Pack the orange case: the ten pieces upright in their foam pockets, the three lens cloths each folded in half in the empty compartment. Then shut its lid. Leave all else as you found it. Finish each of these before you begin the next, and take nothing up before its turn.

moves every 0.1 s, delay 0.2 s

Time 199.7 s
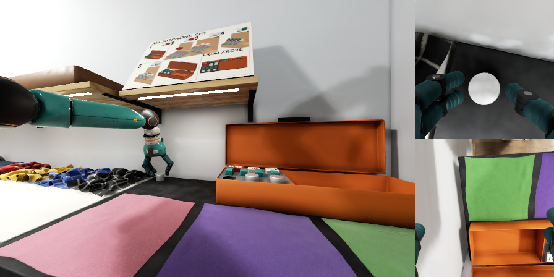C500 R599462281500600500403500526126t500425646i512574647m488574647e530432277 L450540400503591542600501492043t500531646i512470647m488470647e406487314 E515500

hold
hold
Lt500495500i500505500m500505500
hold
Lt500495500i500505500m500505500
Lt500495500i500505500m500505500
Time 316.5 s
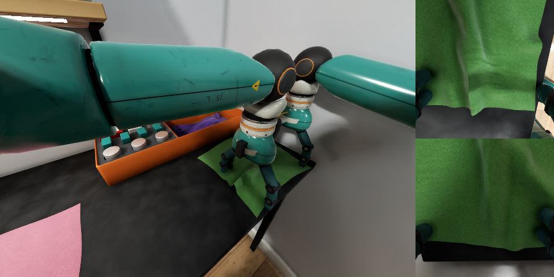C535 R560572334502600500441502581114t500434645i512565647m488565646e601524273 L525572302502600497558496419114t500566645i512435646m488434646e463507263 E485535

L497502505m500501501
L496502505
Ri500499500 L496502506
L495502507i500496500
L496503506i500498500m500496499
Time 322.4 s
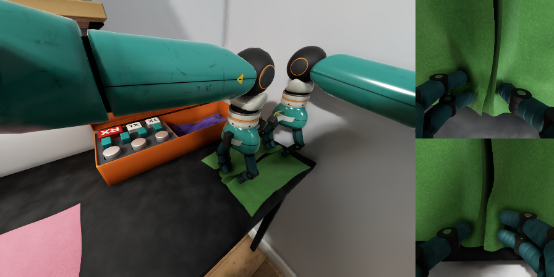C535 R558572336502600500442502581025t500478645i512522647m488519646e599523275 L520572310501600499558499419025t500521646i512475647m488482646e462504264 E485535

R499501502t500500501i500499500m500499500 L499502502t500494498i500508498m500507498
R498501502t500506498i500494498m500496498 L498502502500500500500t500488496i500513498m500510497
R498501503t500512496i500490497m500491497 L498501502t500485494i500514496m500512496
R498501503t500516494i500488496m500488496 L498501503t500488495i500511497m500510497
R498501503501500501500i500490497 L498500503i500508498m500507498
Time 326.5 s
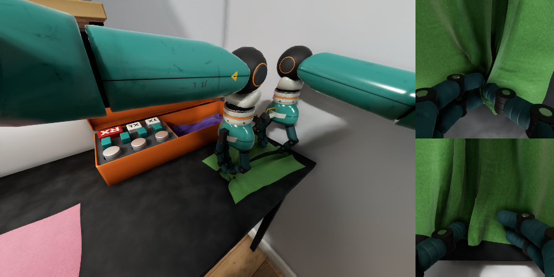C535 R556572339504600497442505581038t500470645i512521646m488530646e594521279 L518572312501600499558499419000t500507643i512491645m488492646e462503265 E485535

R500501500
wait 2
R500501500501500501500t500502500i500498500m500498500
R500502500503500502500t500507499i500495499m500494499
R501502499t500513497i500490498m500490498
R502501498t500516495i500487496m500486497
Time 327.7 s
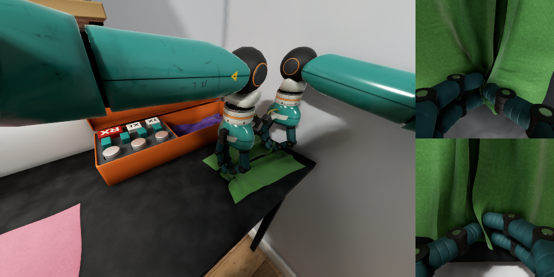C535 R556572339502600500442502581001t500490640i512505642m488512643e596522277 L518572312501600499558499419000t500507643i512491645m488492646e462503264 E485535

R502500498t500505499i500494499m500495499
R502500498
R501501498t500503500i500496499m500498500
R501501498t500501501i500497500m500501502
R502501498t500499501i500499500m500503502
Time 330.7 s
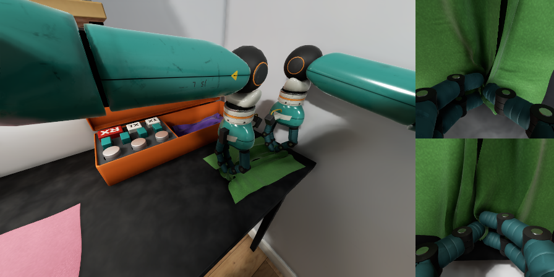C535 R557571337501600502442500581000t500492644i512502646m488504644e599523275 L518571312500600501558501419000t500507643i512491645m488492646e460503265 E485535

R494486504507500503500 L496485500507499502500
R493486504506499504500 L496485500508499502500
R494486505506499504500 L496486501507500502500e490499501
R494487505506500504500 L495486502507500502500
R494487504506500505500 L495486502507499502500
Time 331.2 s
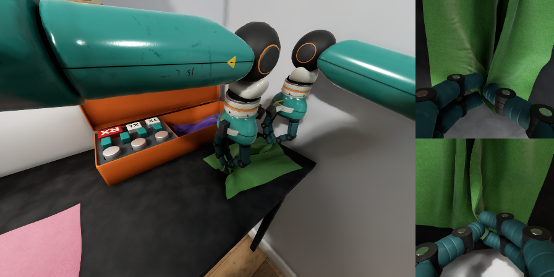C535 R554563340495599512441487580000t500492644i512502646m488504644e601523274 L516563312497599514559514420000t500507643i512491645m488492646e453502266 E485535

R494486505506500505500 L495486503507499503500
R494486505505500505500 L494487504507499503500
R494486505505500505500 L494487505507499502500
R494487505506500505500 L493487505507500502500
R494487505506500504500 L493487506507500503500
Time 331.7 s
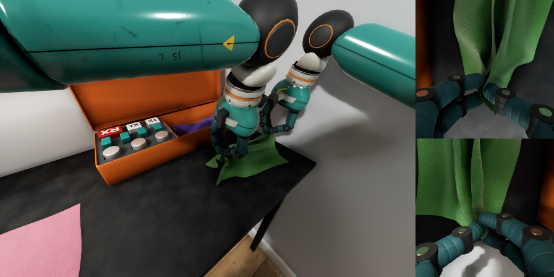C535 R550556343486596523443473578000t500492644i512502646m488504644e602523273 L512555314492596528559527424000t500507643i512491645m488492646e449499267 E485535

R494487505506500504500 L492487506507499503500
R494487506506500505500 L492488507507499502500
R495490505504500504500 L494490506506499502500
R496493503503500503500 L496493505504500501500
Rm500494497 L498496502502500501500
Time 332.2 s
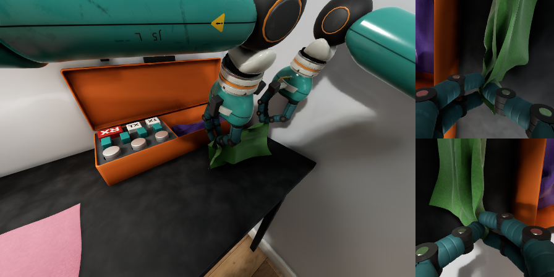C535 R547548346478592534446460574000t500492644i512502646m488504644e603523272 L508548318488591540559539429000t500506643i512491645m488492646e446495269 E485535

R499499500
hold
R500500500
hold
hold
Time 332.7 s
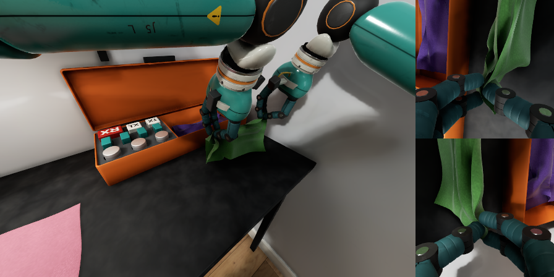C535 R546547346476590535447457573000t500492644i512502646m488504644e603523272 L508547319486589543558542430000t500506643i512491645m488492646e446495269 E485535

hold
Le500506497
L501500500e502517494
Le505525490
L501501500500501500500e507529488
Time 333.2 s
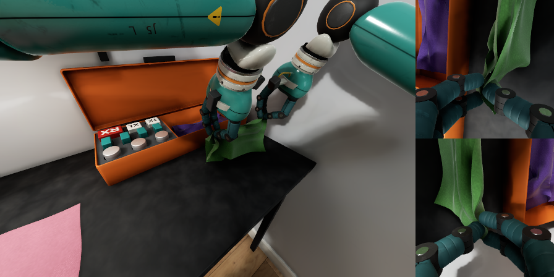C535 R546547346476590535447457573000t500492644i512502646m488504644e603523272 L508547319486589543558542431000t500506643i512491645m488492646e446498268 E485535

Le509527486
L501501499e511526486
Le508516491
hold
hold
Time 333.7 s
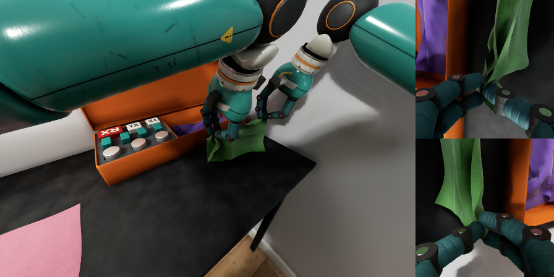C535 R546547346476590535447457573000t500492644i512502646m488504644e603523272 L508547319487590542558542430000t500506643i512491645m488492646e451511261 E485535

hold
hold
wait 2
R498500503 L498500504501500500500
R496500507501499500500 L496499507e495493504
R493500511501499501500 L493499511501499500500e492488507
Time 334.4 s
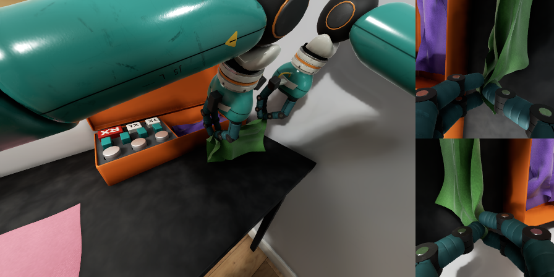C535 R546547347476591535447458573000t500492644i512502646m488504644e603523272 L507547319486589543558542430000t500506643i512491645m488492646e451511261 E485535

R492500513501500502500 L491500513502499500500e491485508
R491500514502500502500 L490501514502499501500e491484508
R491500515 L490500515502500501500e492483507
R491501514502500501500 L491500514502500500500e493484507
R490499514502500502500 L491499514502499500500e493484507
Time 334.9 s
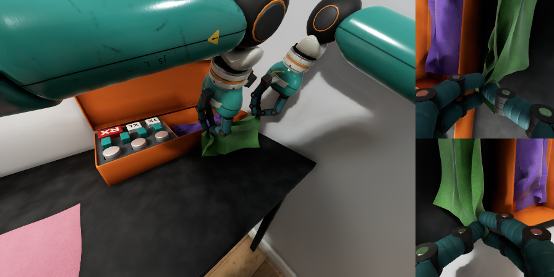C535 R542547353474589537447455572000t500492644i512502646m488504644e598522276 L503547326485588546558545432000t500506643i512491645m488492646e446503265 E485535

R491501513501500502500 L490500514502499501500e494486506
R491499514502500501500 L490500514502500501500e496490504
R491499514502500501500 L490499514
R490500514 L490500514502500500500
R490502513501500501500 L490501514
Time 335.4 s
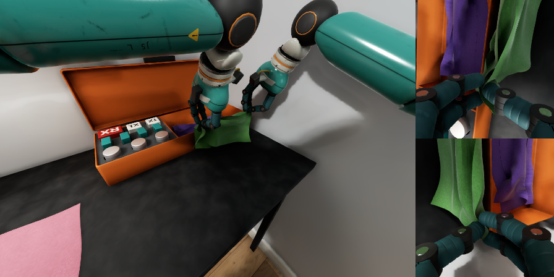C535 R536547361472587540448451570000t500492644i512502646m488504644e593521280 L498547334484586549558548434000t500506643i512491645m488492646e444497268 E485535

R490502513 L491501513501500501500
R490503513 L490502513
R490503514 L491503513500500501500
R490504514501500501500 L490504514
R490505513 L491504514
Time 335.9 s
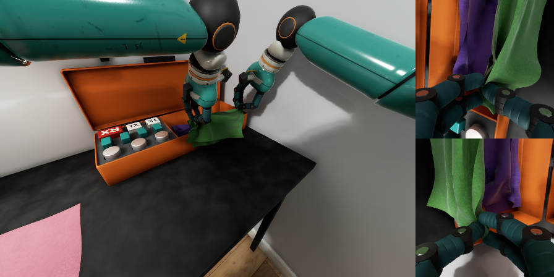C535 R531548369471587541449450570000t500492644i512502646m488504644e586519284 L493548341483585550557550435000t500506643i512491645m488492646e443495268 E485535

R491506513 L490505513500500501500
R491505513501500500500 L491505513501500501500
R490505513 L491506513
R491506512 L491506513501500501500
R491507512501500501500 L491506513
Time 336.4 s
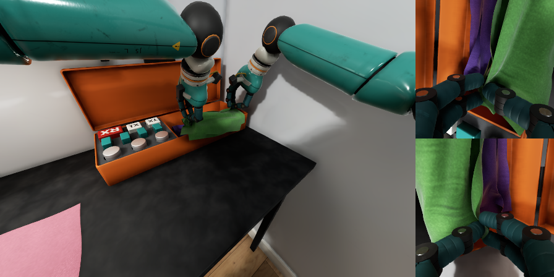C535 R526551376470586542449449569000t500492644i512502646m488504644e579516288 L488551349481584550557551435000t500506643i512491645m488492646e445495269 E485535

R491508512 L491507512501500501500
R491508512502500501500 L491508512502499501500
R491509512 L491508512
R492510511501501501500 L492509511501500500500
R492510510501501501500 L493510510501500501500
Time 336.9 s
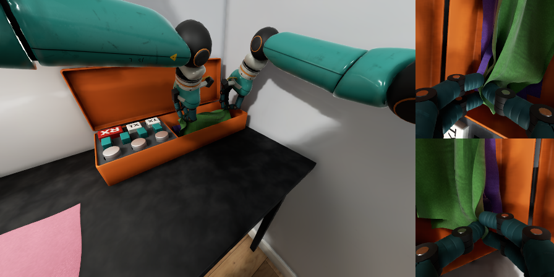C535 R521555383469585543450447568000t500492644i512502646m488504644e571513291 L483555356479583552556553437000t500506643i512491645m488492646e448495269 E485535

R493511510502500501500 L493511510502500501500
R494512509 L494511510502500501500
R494513508501500501500 L494513508
R494514508502500501500 L494513507502500501500
R495512506 L495511506
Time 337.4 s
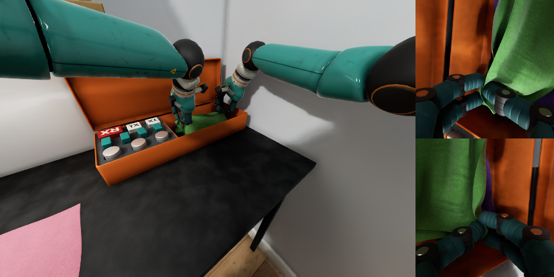C535 R517561388468583545451444567000t500492644i512502646m488504644e563510293 L479561361478582553556555438000t500506643i512491645m488492646e454496268 E485535

R498509504 L497508504
R499503502 L499503503
L500501501
hold
hold
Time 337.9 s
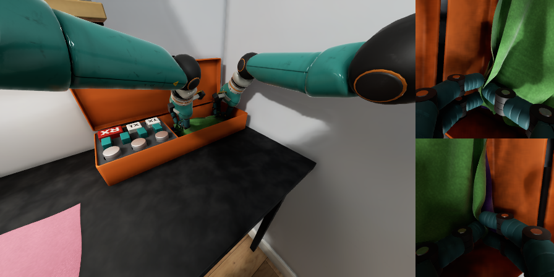C535 R515566391467582547451443566000t500492644i512502646m488504644e559508293 L477566364478581554555557439000t500506643i512491645m488492646e458497268 E485535

R500501501500500501500 L499501500500499501500
R500502501 L499502500
R499502501501500501500 L500502501501500501500
R499503501501501501500 L499503501
R499503501 L499503501
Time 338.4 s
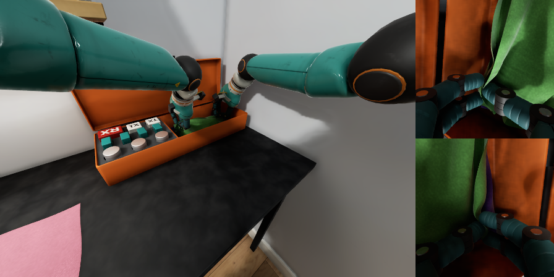C535 R515566391466581547452442566000t500492644i512502646m488504644e559508293 L477566364476580555555558439000t500506643i512491645m488492646e460497267 E485535

R500502501 L499502501501499501500
hold
L500500500500500500500
R499500500
hold
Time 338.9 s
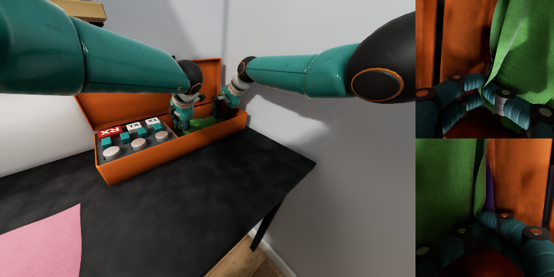C535 R515567392466581547453442566000t500492644i512502646m488504644e558508294 L476567364475580555555559440000t500506643i512491645m488492646e461498267 E485535

hold
Lm500511496
Rt500507497i500494497m500498499 Lt500494497i500504499m500507498
Rt500498500i500505499m500506501 Lt500503500i500498501m500498500
Rt500492501i500513500m500511502 Lt500510502i500494502m500492501
Rt500491502i500514501m500512503 Lt500511502i500493502m500491501
Rm500508502
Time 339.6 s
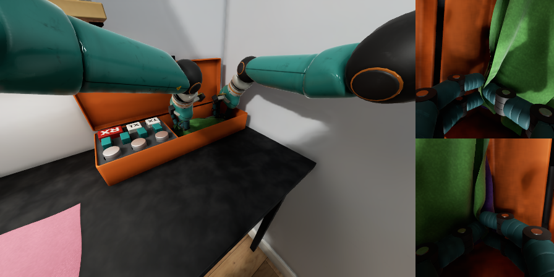C535 R515567392466581548453442566000t500491644i512504645m488507645e558508294 L476567364475580555555558440000t500508643i512491645m488492646e461498267 E485535

Ri500505501m500503501 Lt500503500m500497500
Rt500499500i500501500 Lt500501500i500499500
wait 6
R500497500 L500497500
R500493500 L500494501
R500489500 L501490501
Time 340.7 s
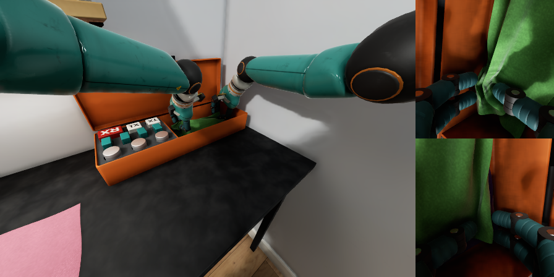C535 R514567392466581547453442566016t500483645i512516646m488516647e558508293 L476567364475580555555558440016t500517645i512484647m488484647e460498267 E485535

R501488500 L501488500499501499500
R502487499 L501487498
R502487497 L502487496499500499500
R504487494499499499500 L504488494
R506487493 L506488493498500499500
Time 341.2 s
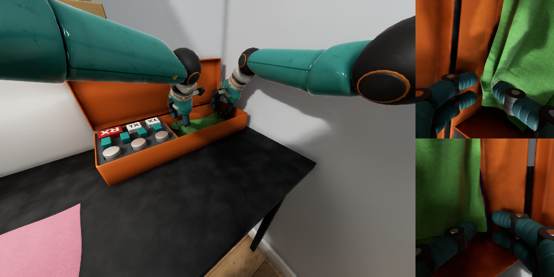C535 R515561391466581548453441566016t500483645i512516646m488516647e562509293 L477561364477580555555557439016t500517645i512484647m488484647e455495269 E485535

R506489492499500499500 L506489492
R506490492 L506490491
R506491491498500499500 L505492491499500499500
R506493491 L506493491498501499500
R507493491498500499500 L506493491498501499500
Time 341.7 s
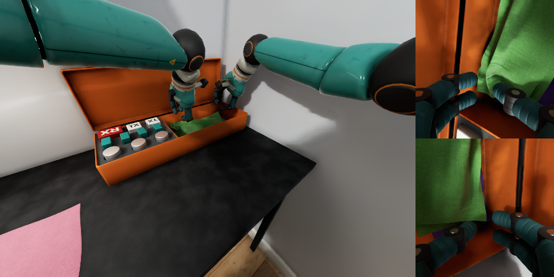C535 R518554387467582546452443567016t500483645i512516646m488516647e569512292 L480554359478582553556556438016t500517645i512484647m488484647e449493269 E485535

R508494491498500499500 L508494491498500499500
R507494490498500499500 L508495490498500499500
R508495489498500499500 L508496489498500499500
R508496489498500499500 L508496489498500498500
R508496489498500499500 L508497489498500498500
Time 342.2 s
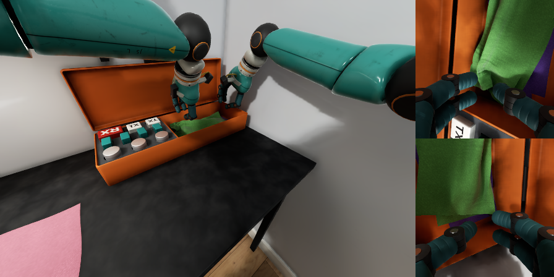C535 R522551382469585543451447569016t500483645i512516646m488516647e575514290 L484551354480584551556552436016t500517645i512484647m488484647e446492269 E485535

R507497491499500499500 L507498490498501499500
R505499493499500499500 L505499493
R502499496 L502500496
L500500499
hold
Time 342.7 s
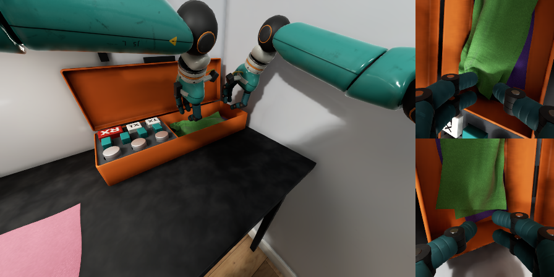C535 R525549377471586541450449570016t500483645i512516646m488516647e578515288 L487549349482585549557549434016t500517645i512484647m488484647e444492269 E485535

hold
R504500495t500496500i500504500m500504500 L504500495499500500500t500504500i500495500m500495500
R508501490499500499500t500487500i500513500m500513500 L508501489498500499500t500513500i500487500m500487500
R512501484497500498500t500480500i500521500m500521500 L511502483498500498500t500520500i500479500m500479500
R514500480497499498500t500475500i500526500m500526500 L513502479497500498500t500525500i500474500m500474500
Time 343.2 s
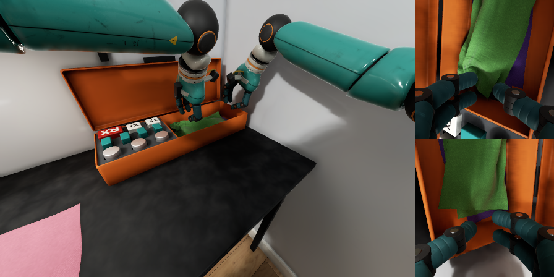C535 R527550375471587541450450570020t500481645i512517646m488518647e581517287 L488550347482586548557549434020t500519645i512482647m488482647e444492269 E485535

R516501477497499498500t500475500i500526500m500526500 L515502476496500499500t500525500i500474500m500474500
R517502477497500498500m500518499 L516502476496501499500
R516502478497500498500m500510499 L515502476497501498500
R516501478497500497500 L514502476497500498500
R515501478496500497500 L515501477496500498500
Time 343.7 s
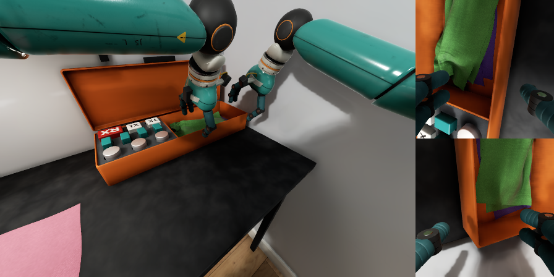C535 R535550363474590536448456573084t500449646i512550647m488550647e590520281 L496550335485589543558543431084t500551646i512450647m488450647e443494269 E485535

R516501478496500498500t500499500 L515501478496500499500
R513501482 L512501482497500499500
R509501488498500499500 L509501487498500499500
R504500494 L504501493
hold
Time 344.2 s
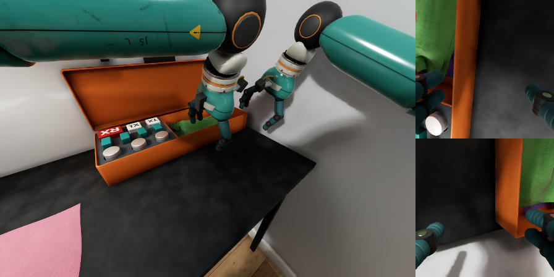C535 R543551352477592531446461575088t500447646i512552647m488552646e598522276 L503551324488592538559537428088t500553645i512448647m488448647e444496268 E485535

hold
hold
Le500504499
L501500500500501500500e503514495
Le506524490
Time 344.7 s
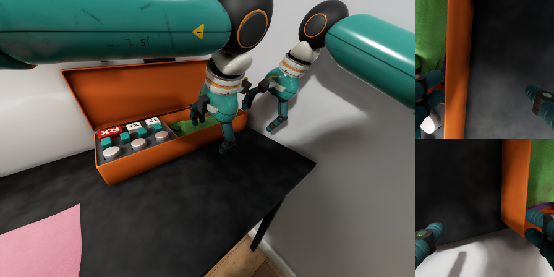C535 R543551351478593530446462575088t500447646i512552647m488552646e598522276 L504551323488592538559537428088t500553645i512448647m488448647e444497268 E485535

R500500500 L502499500e509527488
Le511527487
L501500500e513526487
Le513522487
hold
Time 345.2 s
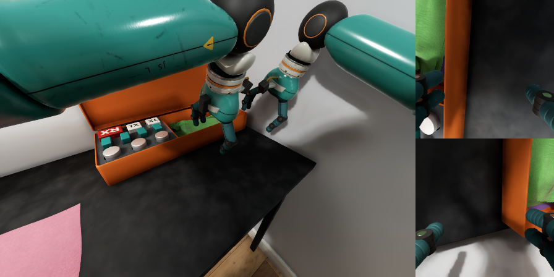C535 R543551351478593530446462575088t500447646i512552647m488552646e598522276 L504551323489592537559537428088t500553645i512448647m488448647e450511262 E485535

hold
hold
hold
B499501501
B497504502
B495508504
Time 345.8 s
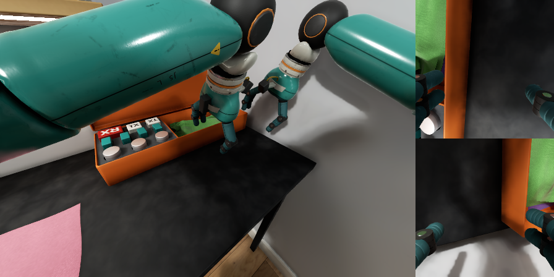C535 R543551351478593530446462575088t500447646i512552647m488552646e598522276 L504551323488592537559537428088t500553645i512448647m488448647e451513260 E485535

B493512505
B491515507
B490518509
B488521511
B485524512
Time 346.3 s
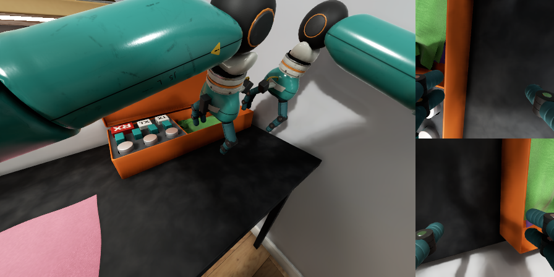C535 R543551351478593530446462575088t500447646i512552647m488552646e598522276 L504551323488592538559537428088t500553645i512448647m488448647e451513260 E485535

B484527513
B482529514
B481531516
B480533517
B479535517
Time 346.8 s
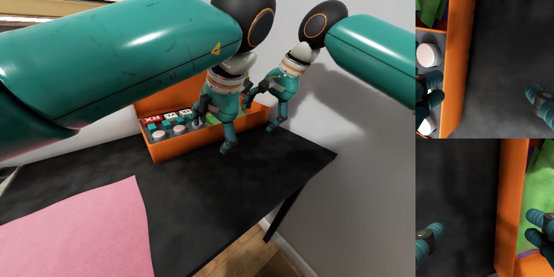C535 R543551351478593530446462575088t500447646i512552647m488552646e598522276 L504551323488592538559537428088t500553645i512448647m488448647e451513260 E485535

B478536517
B478537518
B477537519
B477537519
B477538519
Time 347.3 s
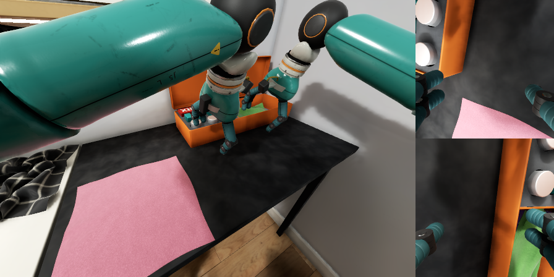C535 R543551351478593530446462575088t500447646i512552647m488552646e598522276 L504551323488592538559537428088t500553645i512448647m488448647e451513260 E485535

B477537519
B477537518
B478536517
B479534517
B480532517
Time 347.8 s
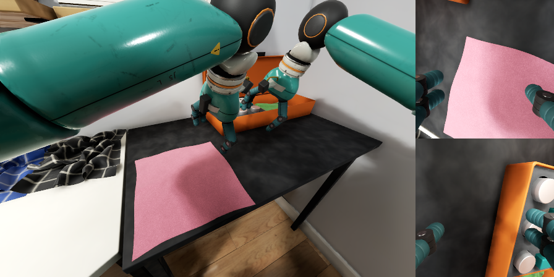C535 R543551351478593530446462575088t500447646i512552647m488552646e598522276 L504551323488592538559537428088t500553645i512448647m488448647e451513260 E485535

B482531516
B483529514
B484526513
B486523511
B488520510
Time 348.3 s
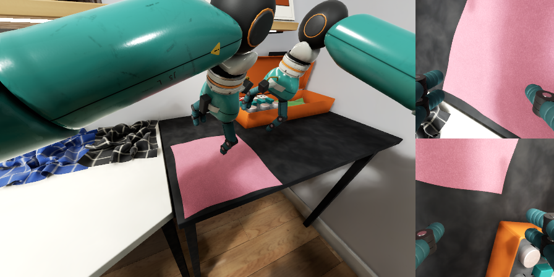C535 R543551351478593530446462575088t500447646i512552647m488552646e598522276 L504551323488592538559537428088t500553645i512448647m488448647e452513260 E485535

B490517509
B491514507
B493511505
B496508504
B498504502
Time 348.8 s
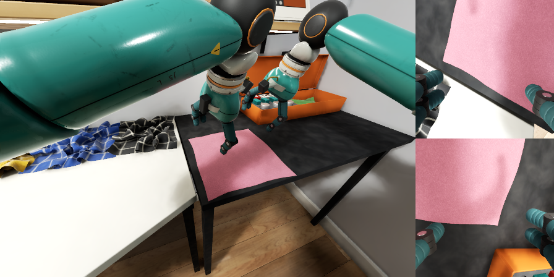C535 R543551351478593530446462575088t500447646i512552647m488552646e598522276 L504551323488592538559537428088t500553645i512448647m488448647e452513260 E485535

hold
hold
hold
hold
hold
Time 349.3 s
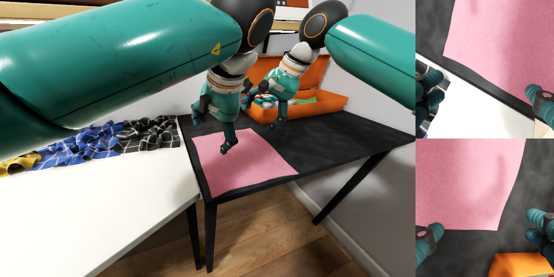C535 R543551351478593530446462575088t500447646i512552647m488552646e598522276 L504551323488592538559537428088t500553645i512448647m488448647e451513260 E485535

R502501497499502499500 L500501500499502500500
R505502493497504498500 L500502500497504500500e496494504
R507503489496505498500 L499504500495506499500e493489507
R508505486495507497500 L499505500493507499500e492487507
R508508486494508496500 L499507500493508499500e494487507
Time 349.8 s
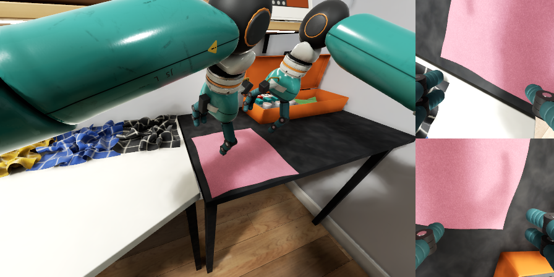C535 R545552348481594528449466579088t500447646i512552647m488552646e599523275 L504552323491593534555534423088t500553645i512448647m488448647e450511261 E485535

R507509487494507496500 L500509500493508499500e497492504
R506510488494507497500 L500510500493508499500
R506512488494508497500 L500512498493509499500
R506512488494508496500 L500512498493509499500
R505512489494507496500 L500513499493508500500
